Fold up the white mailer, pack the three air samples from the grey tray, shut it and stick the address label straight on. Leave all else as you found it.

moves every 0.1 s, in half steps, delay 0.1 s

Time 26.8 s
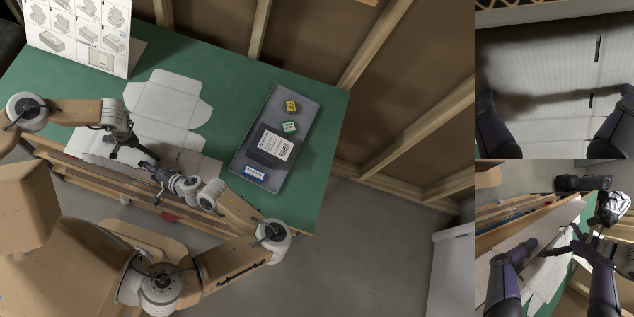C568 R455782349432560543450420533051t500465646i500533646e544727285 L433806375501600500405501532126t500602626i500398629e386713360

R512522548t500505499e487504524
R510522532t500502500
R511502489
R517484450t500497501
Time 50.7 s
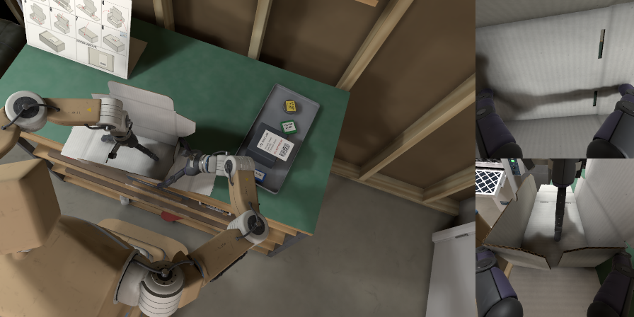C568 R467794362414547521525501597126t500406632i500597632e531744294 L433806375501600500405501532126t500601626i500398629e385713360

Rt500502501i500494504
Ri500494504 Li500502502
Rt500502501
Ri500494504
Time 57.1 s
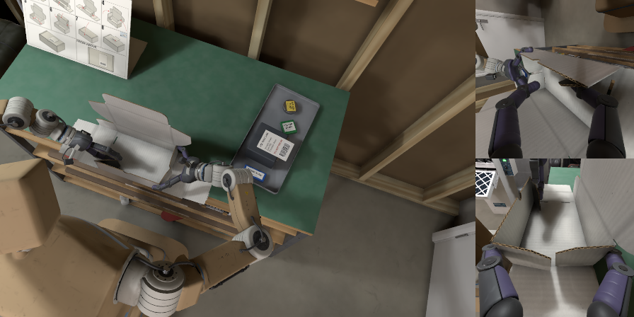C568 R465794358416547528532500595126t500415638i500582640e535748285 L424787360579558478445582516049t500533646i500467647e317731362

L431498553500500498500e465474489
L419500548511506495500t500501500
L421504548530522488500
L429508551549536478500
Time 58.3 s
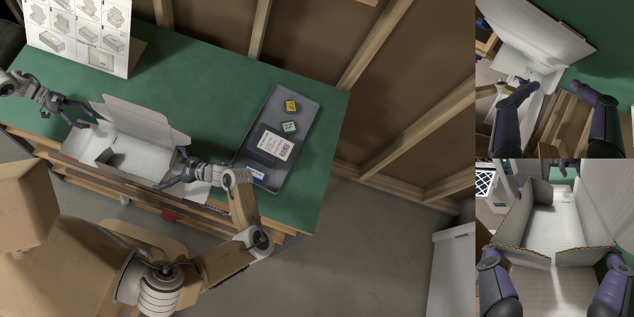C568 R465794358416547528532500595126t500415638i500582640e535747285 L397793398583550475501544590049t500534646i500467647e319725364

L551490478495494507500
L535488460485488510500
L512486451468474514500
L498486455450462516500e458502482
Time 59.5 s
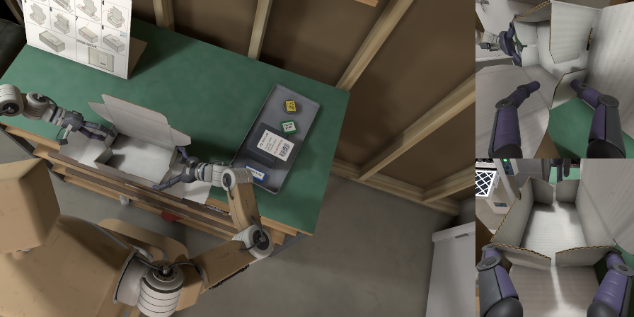C568 R465794358416547528531500595126t500415638i500582640e535748285 L416788379583553485448585510051t500535646i500467647e313731359

L559496498500492500500e540508515
L555498509502492500500
L546498516502492500500t500498500
L523496511
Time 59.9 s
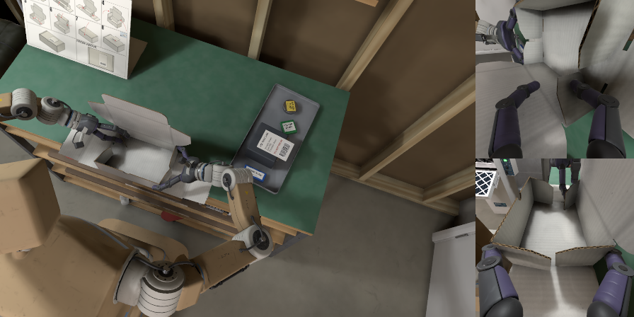C568 R465794358416547528531500595126t500415638i500582640e535747285 L428788379584553490447585506049t500533645i500467647e321734362

L475496493500502498500
L433496485500508498500t500500501
L412498497500512500500
L404498510500514502500
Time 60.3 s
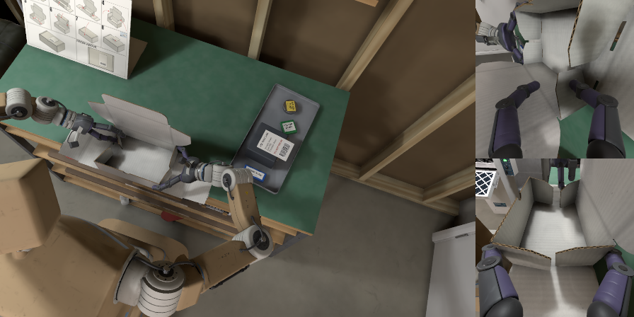C568 R465794358416547528532500595126t500415638i500582640e535748285 L424788379584553489448585506048t500532646i500467647e317733361

L398498509501512504500t500501500
L397498501501512506500
L393498488501512508500
L394496480503510510500
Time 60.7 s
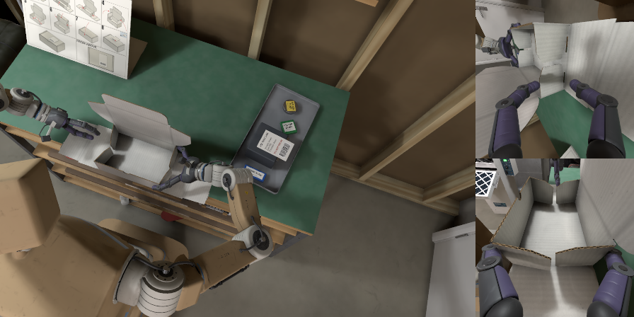C568 R465794358416547528532500595126t500415638i500582640e535747285 L403788380582555483446583512049t500533646i500467647e306728356

L394496478503510510500e454462470
L396496478503510510500
L408496480501508510500
L428496483501508508500
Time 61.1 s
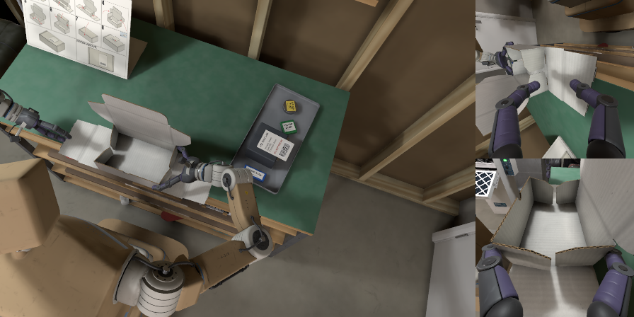C568 R465794358416547528532500595126t500415638i500582640e535747285 L378788376576562479441578518049t500533646i500467647e295720349

L461496489
hold
L500498498
hold
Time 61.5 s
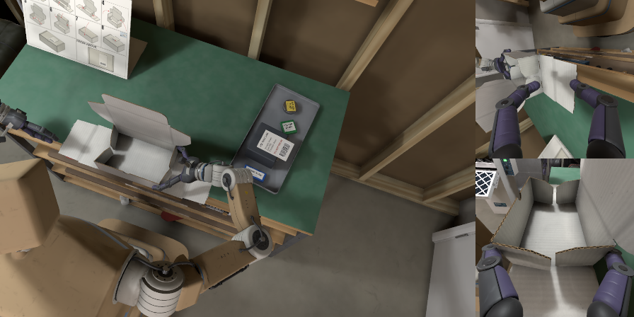C568 R465794358416547528532500595126t500415638i500582640e535747285 L370788374574564477439577520049t500533646i500467647e291718345

hold
hold
L502498498
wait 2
R498500498t500510505i500480508 L496524485499500496500
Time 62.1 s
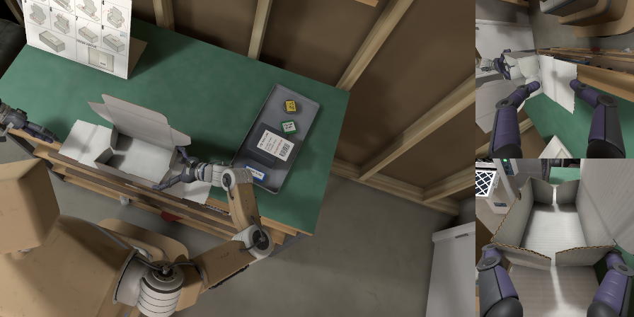C568 R465794358416547528532500595126t500415638i500582640e535747285 L371788374573564477439577520049t500533646i500467647e292718346

R496498498t500504502i500492504 L493550473497502492500
Rt500499500i500501500 L502560472495502489500
Rt500498499i500502499 L515554478497500490500
Rt500499499 L537534479499500492500
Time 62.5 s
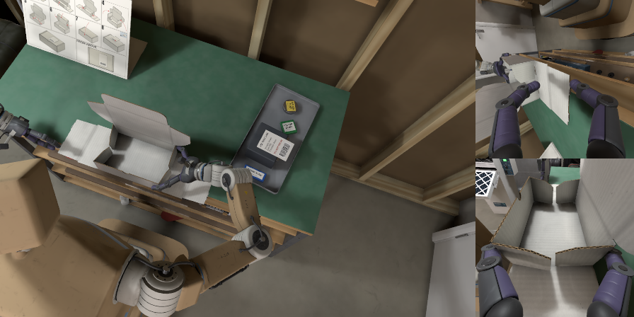C568 R465794358416547528532500595126t500414638i500583639e535748285 L370797371576559474443580518049t500533646i500467647e293722346

Ri500499500 L547510480499500496500
L534498486
hold
Rt500502501i500496502 L502496498
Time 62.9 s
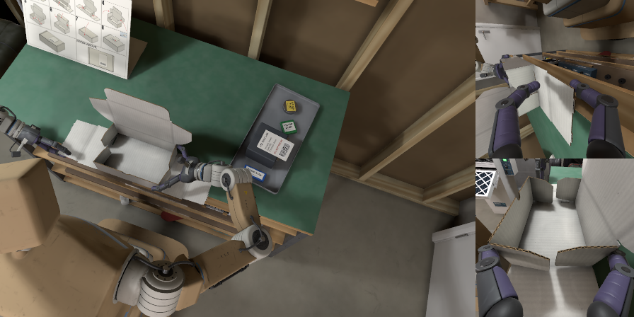C568 R465794358416547528532500595126t500411636i500587637e535748285 L378801367578556473447583517049t500533646i500467647e295727347

Ri500495502
Rt500503501
Ri500495502 L500498498
Rt500503502
R504498499t500496498i500504499
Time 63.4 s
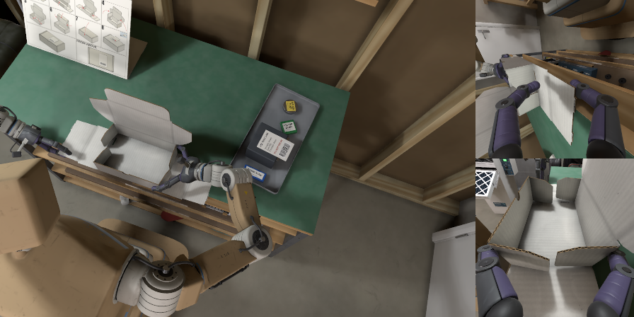C568 R465794358416547528532500595126t500412636i500585637e535748285 L378801367578556474447583518049t500533646i500467647e295727347

Rt500497499i500501501
Rt500501501i500495503
Rt500505503i500490505
Ri500492504
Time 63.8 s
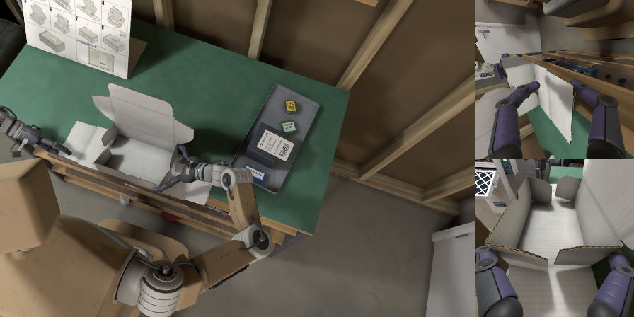C568 R465794358416547528532500595126t500408634i500588637e535748285 L378801367578556474447583517049t500533646i500467647e295727347

Rt500503502i500496502
Ri500499501
Rt500504503i500495503 L502490498500500498500
Rt500511506i500485507 L504466501499500496500
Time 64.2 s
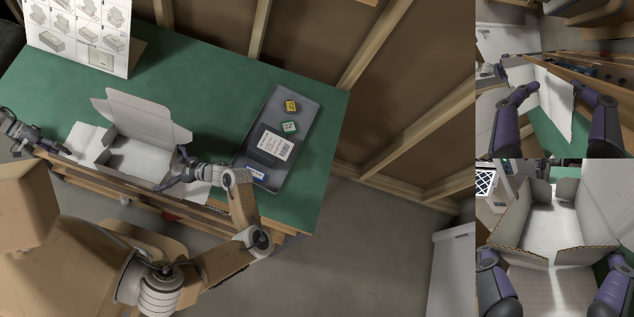C568 R465794358416547528532500595126t500409635i500586638e535747285 L378801367578556474447583518049t500533646i500467647e295727347

Rt500515507i500476509 L504442501503504492500
R500502498t500514507 L506426497518514484500
R501504496t500514507i500479508 L509424493537524477500
R499504496 L507438489554536471500
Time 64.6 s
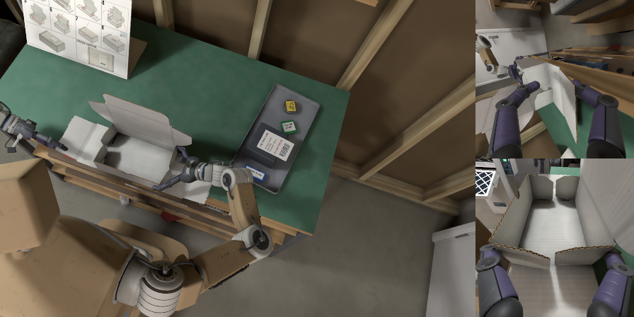C568 R466794358416547528532500595126t500413637i500581640e535747285 L379789367581552473456585529050t500534646i500467647e292723345

L506456485566542470500
L506468483572544471500
R496504498 L506478483572544473500t500498499e496486498
L508486487572544475500
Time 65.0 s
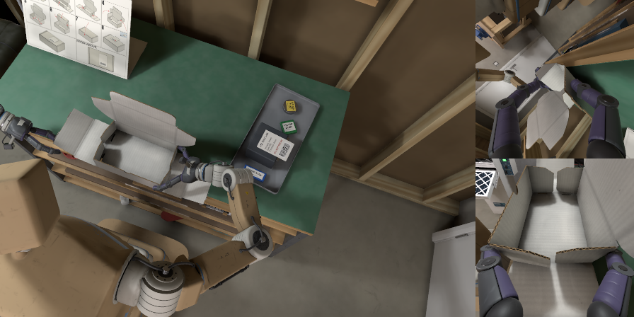C568 R466794358416547528532500595126t500414637i500583640e535747285 L380781365583548473484568571051t500535646i500467647e289720342

L509492493572546475500
L509496495572546477500t500499500
L512496500573546479500
L523494509573546479500
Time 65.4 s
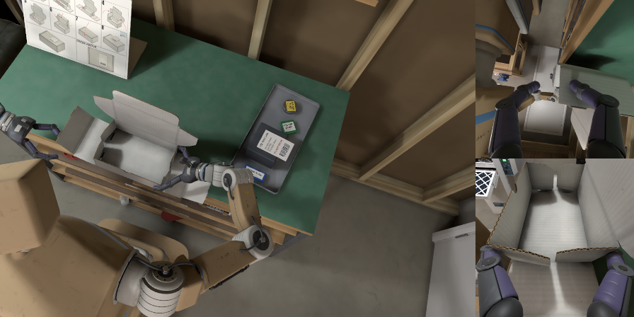C568 R466794358416547528532500595126t500413637i500583639e535747285 L381779363582549471521521595048t500532645i500467647e290718343

L537492525575542482500t500501501
L551494539575536483500t500503501
L563494546574528485500t500504501
L567498547570518487500t500504501e534500535
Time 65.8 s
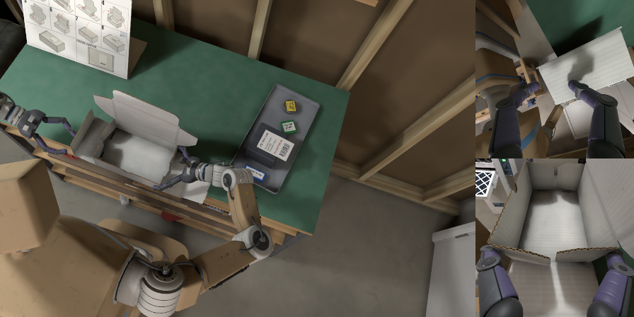C568 R466794358416547528532500595126t500414638i500583639e535747285 L390778370581553475550460577047t500531646i500467647e294718348

L569502543566510490500t500503501
Rt500514507i500478508 L572506540566504492500t500501500
L569512531568506491500t500499500
L558516522568510491500
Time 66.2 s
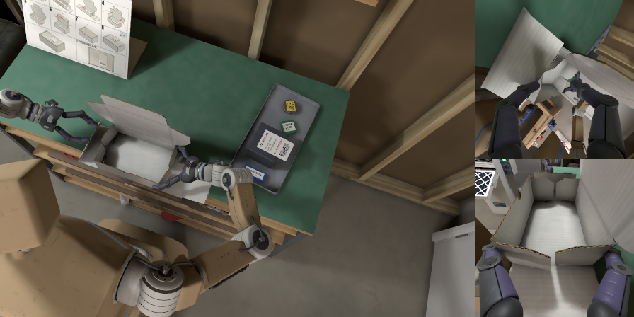C568 R465794358416547528532500595126t500415639i500582640e535748285 L405779380584555495551425542051t500535646i500467646e301719354

L544518516564514490500
L531518510556516489500
L524516505549514494500
L526516499545504508500i500498501
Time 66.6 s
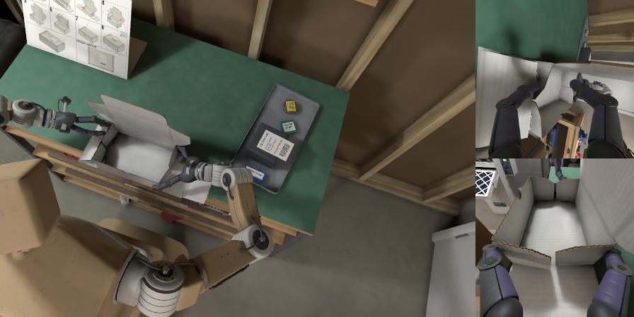C568 R465794358416547528532500595126t500415639i500582640e535748285 L413782384587549507548413504048t500533646i500468646e305725356

L529514492540492521500
L526514487535484529500i500496501
L522516487532480534500i500495501
L520520486531482538500i500494501
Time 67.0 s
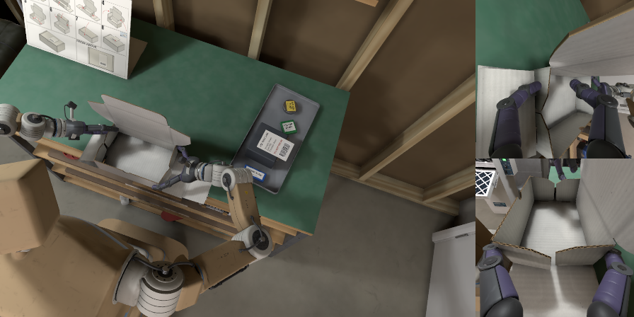C568 R465794358417547528532500595126t500415639i500582640e535748285 L418786384577556528563425479046t500533646i500470646e310726359

L518524486529488542500e592490540
L516528488524492546500i500492502
L515532490522494547500i500490503
L513530494520496549500i500489503
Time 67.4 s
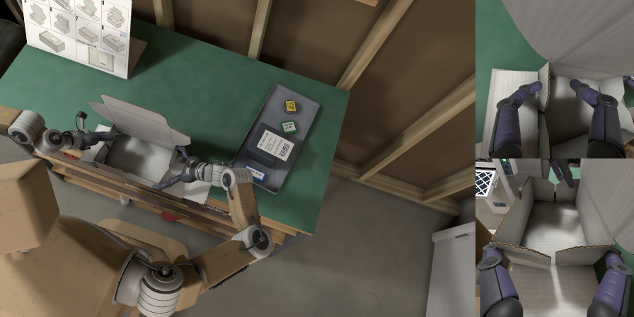C568 R466794358416547528532500595126t500415639i500582640e535747285 L421791382554569548584454471045t500533646i500472645e327724367

L511528495516498544500i500487503
L506520497509496527500i500485504
Li500484504
L498512500498498502500i500484504
